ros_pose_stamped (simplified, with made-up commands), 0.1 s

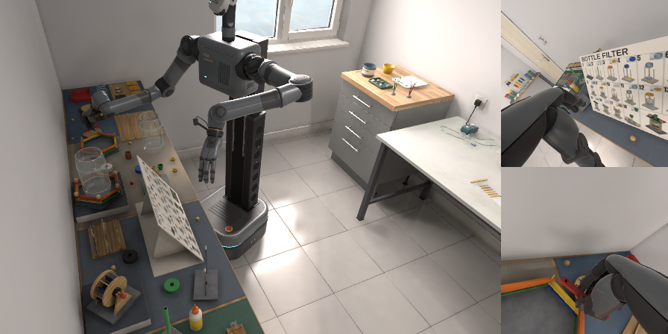R 543 -540 91, -1 0 -100, 18 -98 0, 4, tips 17 36 123, 24 57 125, 6 56 125, -14 43 56. L 544 341 271, 0 1 -100, -87 -50 0, 96, tips 17 13 122, 29 -106 123, 6 -107 125, -18 -107 121. Base. Camera 1332 1135 1143, -64 -47 -61, -63 78 6
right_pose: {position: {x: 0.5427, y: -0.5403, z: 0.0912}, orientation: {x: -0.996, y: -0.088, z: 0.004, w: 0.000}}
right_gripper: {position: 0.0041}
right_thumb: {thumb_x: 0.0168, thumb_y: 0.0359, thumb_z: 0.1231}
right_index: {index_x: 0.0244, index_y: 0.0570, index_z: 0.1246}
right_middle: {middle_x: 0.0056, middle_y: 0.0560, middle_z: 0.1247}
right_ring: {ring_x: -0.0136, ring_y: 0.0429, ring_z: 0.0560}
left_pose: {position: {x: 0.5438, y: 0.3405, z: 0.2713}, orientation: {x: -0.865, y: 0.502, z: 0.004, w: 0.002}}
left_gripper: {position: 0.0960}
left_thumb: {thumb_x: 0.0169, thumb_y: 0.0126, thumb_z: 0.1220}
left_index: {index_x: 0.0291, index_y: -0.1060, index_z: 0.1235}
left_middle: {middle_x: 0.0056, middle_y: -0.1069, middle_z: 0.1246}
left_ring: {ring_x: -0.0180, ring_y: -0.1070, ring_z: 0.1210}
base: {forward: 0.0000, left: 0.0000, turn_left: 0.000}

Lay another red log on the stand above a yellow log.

right_pose: {position: {x: 0.5569, y: -0.5450, z: 0.0879}, orientation: {x: -1.000, y: -0.030, z: 0.006, w: -0.002}}
right_gripper: {position: 0.0000}
right_thumb: {thumb_x: 0.0220, thumb_y: 0.0710, thumb_z: 0.1051}
right_index: {index_x: 0.0233, index_y: 0.0373, index_z: 0.1154}
right_middle: {middle_x: 0.0056, middle_y: 0.0383, middle_z: 0.1139}
right_ring: {ring_x: -0.0134, ring_y: 0.0425, ring_z: 0.0564}
left_pose: {position: {x: 0.5435, y: 0.3406, z: 0.2715}, orientation: {x: -0.865, y: 0.502, z: 0.004, w: 0.002}}
